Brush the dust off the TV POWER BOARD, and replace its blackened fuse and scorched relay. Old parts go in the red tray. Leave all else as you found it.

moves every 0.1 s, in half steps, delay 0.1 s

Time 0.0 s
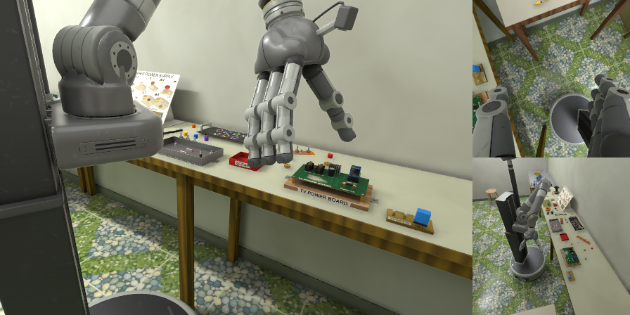C522 R531533345528591468419504441153t500408676i530590678m500590678r470590678e462437446

hold
Ri500503499r500503499
Ri500513494r500513494
Ri500520490r500520490
Ri500528483r500528483
Ri500521485r500521485
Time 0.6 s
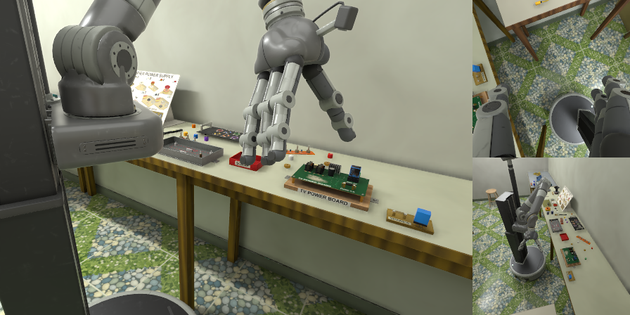C522 R531533345528591468419504441153t500408676i530611668m500590678r470611668e462437446

Ri500511491r500511491
Ri500505496r500505496
hold
Ri500505496r500505496
Ri500505496r500505496e508510509
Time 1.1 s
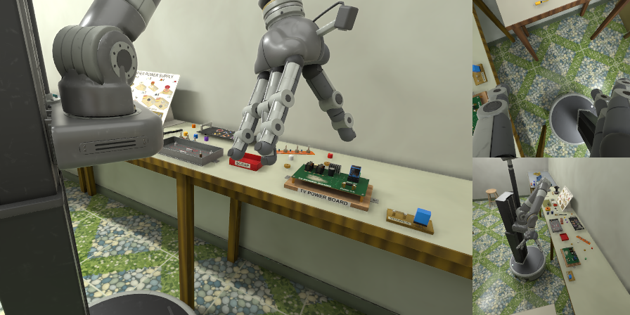C522 R531533345528591468419504441153t500407676i530621661m500590678r470621661e462437446

Re520528525
Re530540533
Re532546533
Re533548530
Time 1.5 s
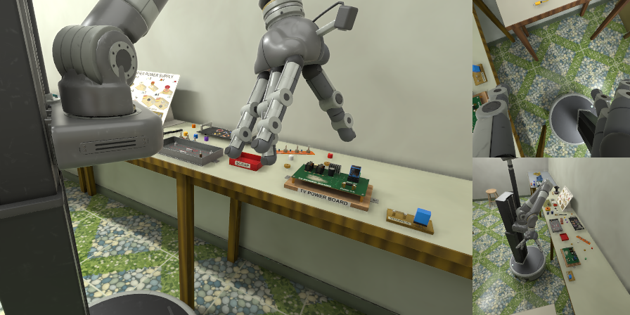C522 R531533345528591468419504441153t500407676i530623659m500590678r470623659e467445452

Rr500503498e533550527
Re534550526
Re535552523
Rr500501499e535554520
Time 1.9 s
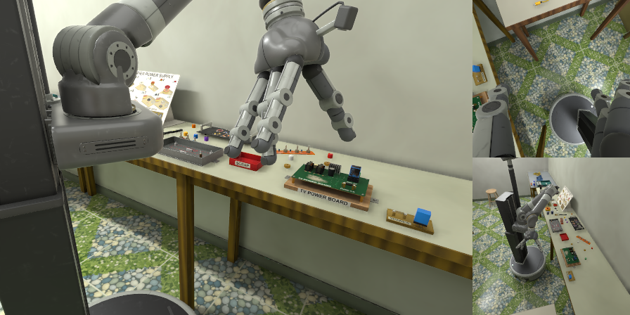C522 R531533345528591468419504441153t500407676i530623659m500590678r470624657e475456458

Re534556519
Re533556514
Re533558512
Re533558509
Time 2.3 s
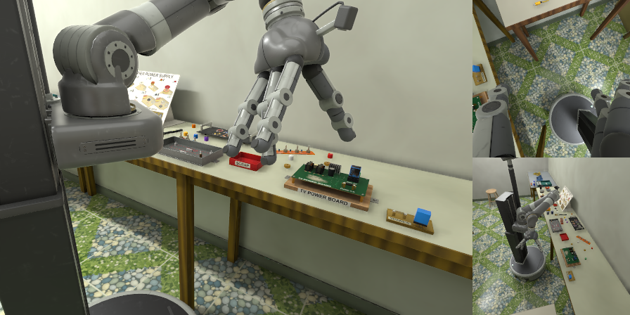C522 R531533345528591468419504441153t500407676i530623659m500590678r470625657e482469462

Re534558506
Re532558505
Re534562500
Re532560497
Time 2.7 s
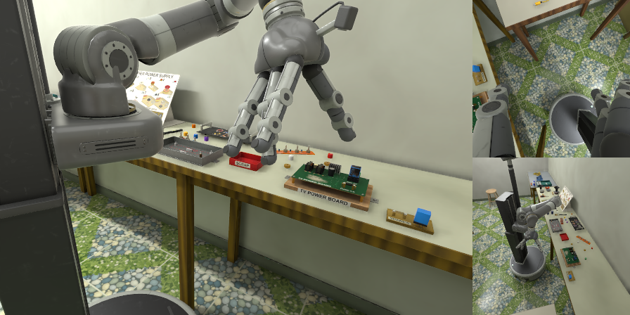C522 R531533345528591468419504441153t500407676i530623659m500590678r470625657e489483463

Re529556494
Re529556491
Re530558489
Re529556484
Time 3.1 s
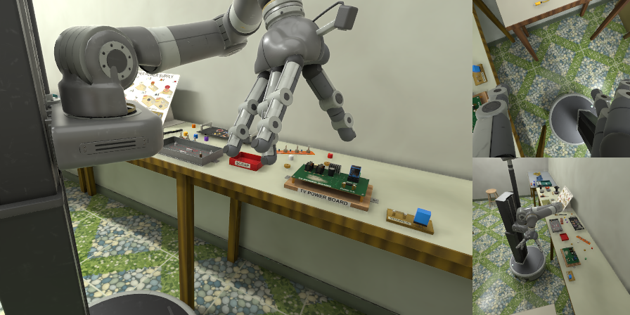C522 R531532345528591468419504441153t500407676i530623659m500590678r470625657e496496461

Re527556483
Re524552482
Re522548482
Re520548481
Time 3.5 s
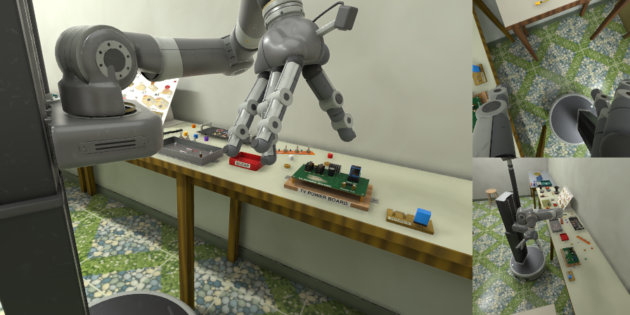C522 R531532345528591468419504441153t500407676i530623659m500590678r470625657e501508458

R498500507501498502500t500508500m500492500
R497500518503494503500t500512500m500488500
R490500542505488506500t500511500m500489500
R486500568509480511500t500509499m500490499
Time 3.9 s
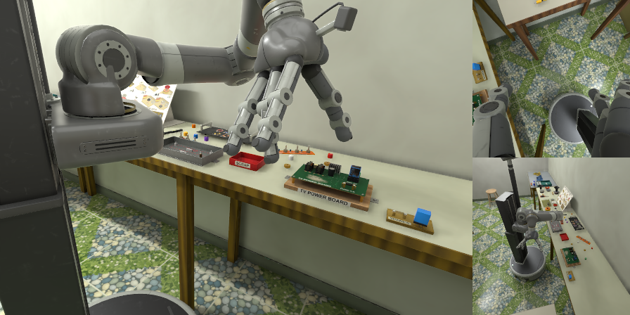C522 R530533348527591470421503439141t500417677i530623659m500580679r470625657e499509460

R484500588510474512500t500507499m500489499
R482500601513470513500t500507500m500489500e425454554
R480502605513468513500t500507500m500488500
R480502605513468513500t500507500m500488500
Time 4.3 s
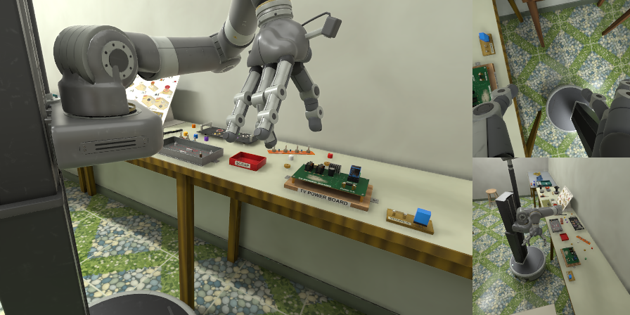C522 R527533368524595482435502424119t500425676i530623659m500567678r470625657e483500471

R478500606516468513500t500508500m500488500
R478500606516466510500t500508499m500488500
R477502604515466509500t500508500m500488499
R476502606515466509500t500509500m500488494e409458518
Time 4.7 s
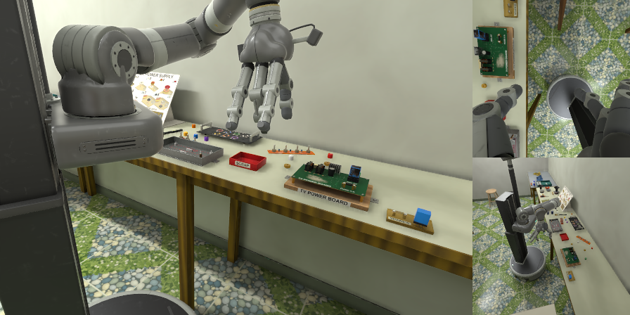C522 R522533392519598497456506411095t500434676i530623659m500552678r470625657e462490479

R472500604516464507500t500509500m500488488e411462514
R470500602515464506500t500510500m500487484
R469502604513464503500t500510500m500489488
R466502603513464503500t500510499m500490494
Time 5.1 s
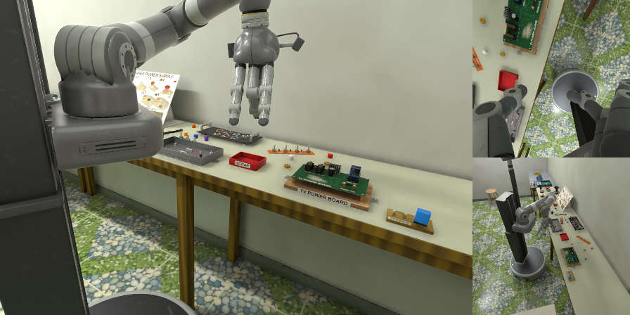C522 R515534415514598511480514403068t500444676i530623659m500535664r470625657e441484482

R463502600514464501500t500511492m500491498
R461502597516464500500t500512487m500494499
R460502596514464499500t500512484m500495500
R457502592513464497500t500512488e422492487
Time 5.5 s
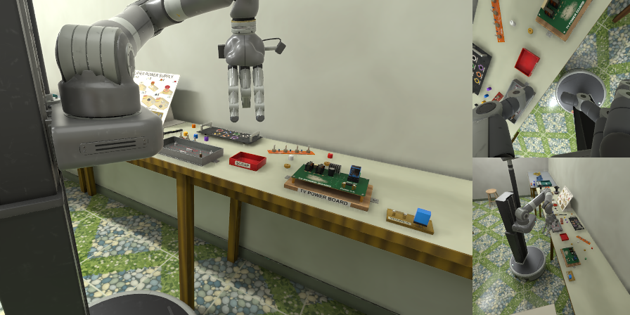C522 R507534438509597524508523403044t500459667i530623659m500525660r470625657e420480480

R453502591515464496500t500509493e423498486
R449502586513464494500t500507498e421504482
R447502583512464493500t500505500
R445502581511466491500t500505501
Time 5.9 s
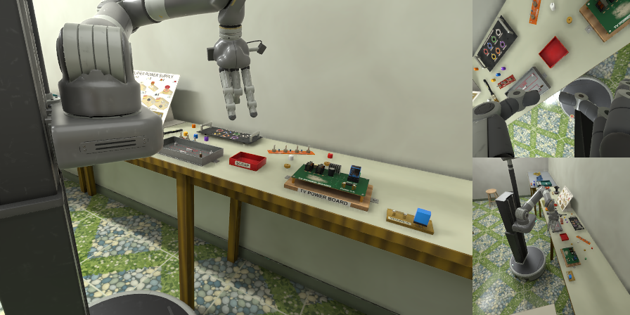C522 R496535458505594534535530411031t500470657i530623659m500523660r470625657e402482477

R446502579511466491500t500504500m500498499r500499501
R446502576512464490500t500504499i500499501m500495498r500494505
R447502575512464490500t500501500i500503498m500501500r500500501
R450502575511466488500r500501499e444526476
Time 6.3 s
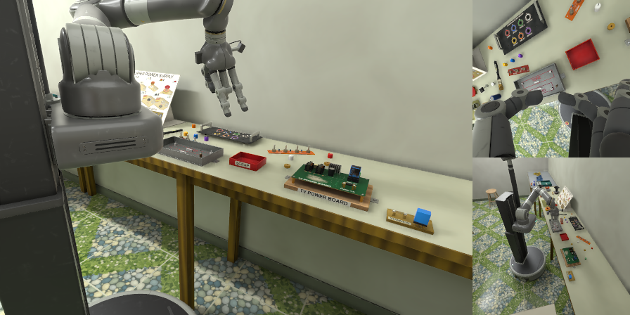C522 R484535476501591542560533427023t500474657i530622659m500521659r470622659e386485471

R454500577510466487500m500503501e452542483
R457502577507466486500e461552488
R459502576506468485500r500501499
R460502577507468484500
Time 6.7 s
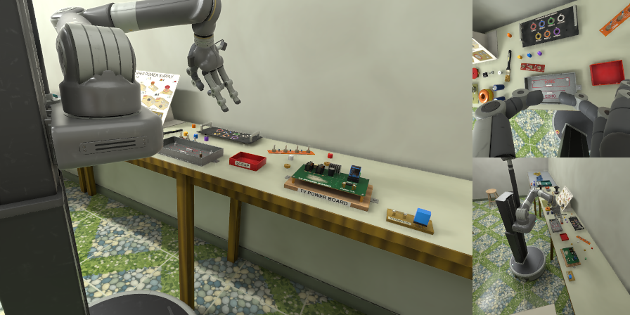C522 R473536493499588547580529447026t500474658i530624658m500523660r470624657e377496467

R461502576507466484500
R466502575506466485500
R466502575506468482500e488538492
R466504575506468482500e488548495
